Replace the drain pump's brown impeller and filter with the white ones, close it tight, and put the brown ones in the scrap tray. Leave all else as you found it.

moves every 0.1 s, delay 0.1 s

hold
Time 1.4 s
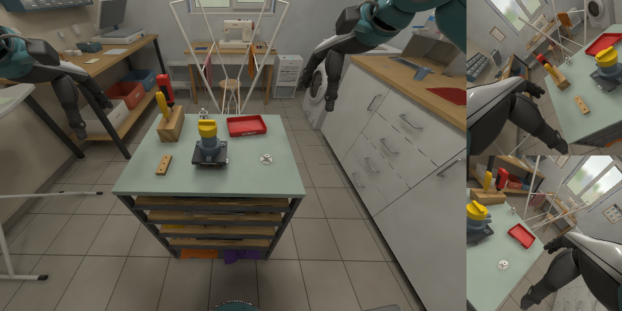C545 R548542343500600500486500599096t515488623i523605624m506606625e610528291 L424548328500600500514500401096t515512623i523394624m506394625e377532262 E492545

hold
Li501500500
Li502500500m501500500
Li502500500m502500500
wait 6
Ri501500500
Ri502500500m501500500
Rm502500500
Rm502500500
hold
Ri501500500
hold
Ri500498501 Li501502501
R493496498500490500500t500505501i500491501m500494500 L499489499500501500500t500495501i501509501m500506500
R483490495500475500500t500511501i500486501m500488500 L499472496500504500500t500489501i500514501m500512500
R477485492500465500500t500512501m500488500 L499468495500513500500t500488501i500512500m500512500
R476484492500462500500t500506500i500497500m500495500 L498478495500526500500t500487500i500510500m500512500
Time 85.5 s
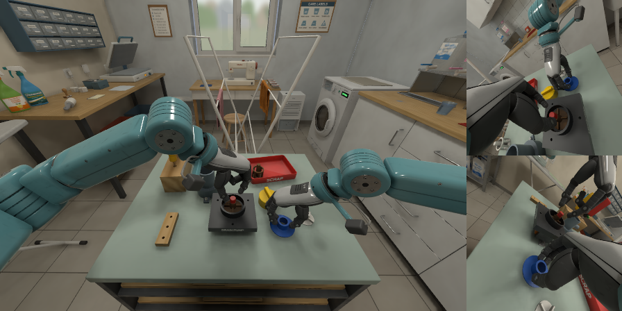C535 R533598314500600500410500543028t515525624i524568625m506569625e618544271 L499576319500600500414500450015t515474624i515432625m506456574e412554295 E500535

Rm500507500
hold
hold
hold
hold
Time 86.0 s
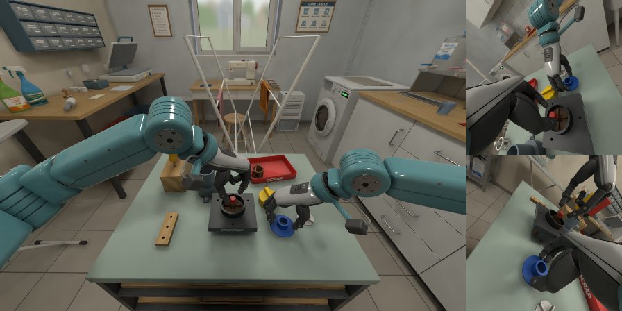C535 R533598314500600500410500543042t515518624i524576625m506576625e618544271 L499576319500600500414500449015t515474624i515432625m506456574e412553295 E500535

L500506501
L500512501
L499514501
L499513500
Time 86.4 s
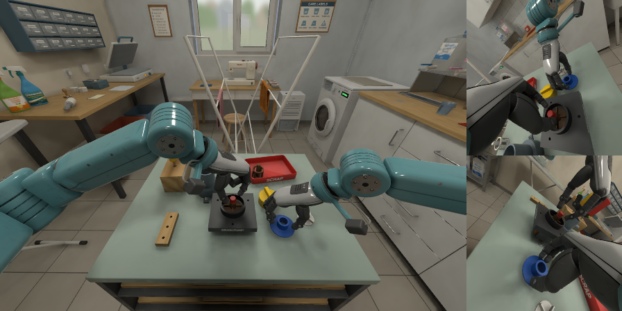C535 R533598314500600500410500543042t515518624i524576625m506576625e618544271 L499579319500600500414500449015t515474624i515432625m506456574e412555294 E500535

L500508500
hold
hold
Lt500497500i500502500
Lt500495500i500504500
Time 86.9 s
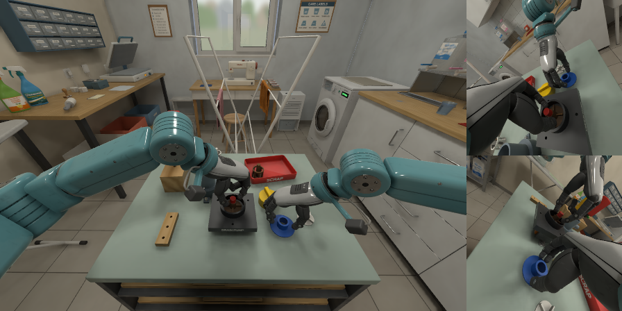C535 R533598314500600500410500543042t515518624i524576625m506576625e618544271 L499581319500600500414500449015t515474624i515432625m506456574e411557294 E500535

Lt500495500i500505500
Lt500495500i500505500
Li500505500
Lt499496500i500505500
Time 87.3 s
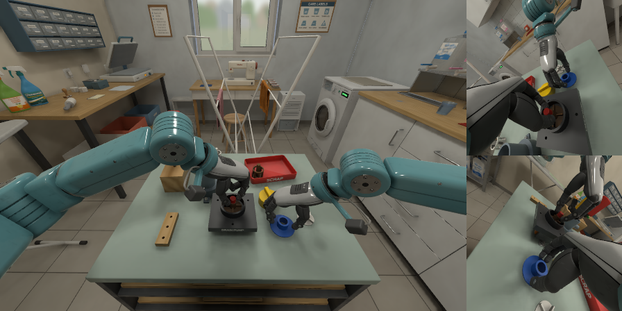C535 R533598314500600500410500543042t515518624i524576625m506576625e618544271 L499581319500600500414500449006t516468624i515438625m506456574e411557294 E500535

Lt500501500i501505500
Li501505500
Lt501488496i502512496m500500499
Lt502474490i504523489m500500497
Lt504466484i506531482
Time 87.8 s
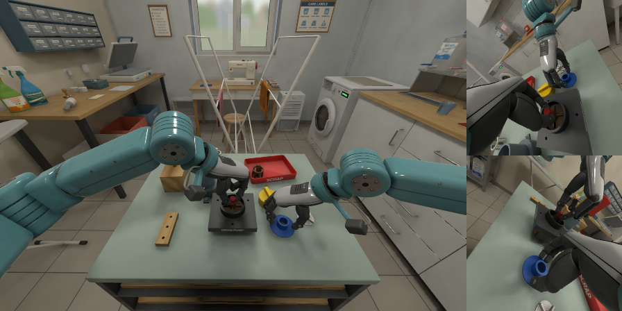C535 R532598314500600500410500543042t515518624i524576625m506576625e618544271 L499581319500600500414500449002t515467624i516443626m506456574e411557294 E500535

Lt504467485m500500497
Lm500500497
Lm500500497
Lm500500497
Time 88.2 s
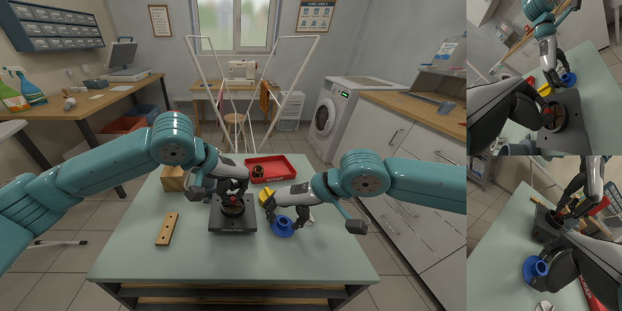C535 R532598314500600500410500543042t515518624i524576625m506576625e618544271 L499582319500600500414500449001t515466624i517444625m506456570e411557294 E500535

hold
L499496500m500500497
L499493500
L500491501m500500497
L500488501
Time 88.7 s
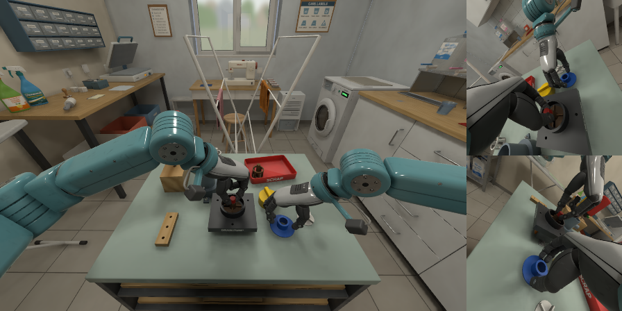C535 R532598314500600500410500543042t515518624i524576625m506576625e618544271 L499581319500600500414500449001t515465624i517443625m506456566e411557294 E500535

L500492500t506468485m500499498
L500493500
hold
hold
